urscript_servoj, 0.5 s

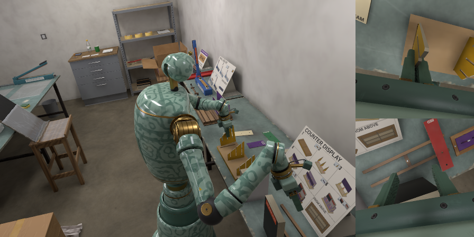R joints 1 59 29 122 105 -140 71, 381 -526 203, 30 -26 -92, -21 -96 21, 60. L joints 48 35 -59 128 104 -139 127, 367 141 79, 11 0 -99, 1 -100 0, 3. Torso joints 339. Base. Camera -50 -1082 933, 9 87 -48, 98 -17 -13
servoj([0.0193, 1.0375, 0.5036, 2.1291, 1.8266, -2.4349, 1.2469]) # right
rq_move(116) # right
servoj([0.8403, 0.6182, -1.0358, 2.2325, 1.8170, -2.4295, 2.2209]) # left
rq_move(247) # left
set_torso([0.339])
set_base([0.000, 0.000, 0.0000])

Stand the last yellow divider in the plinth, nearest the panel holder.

servoj([0.8197, 0.6144, -1.0259, 2.2176, 1.7989, -2.4151, 2.1932]) # left
rq_move(254) # left
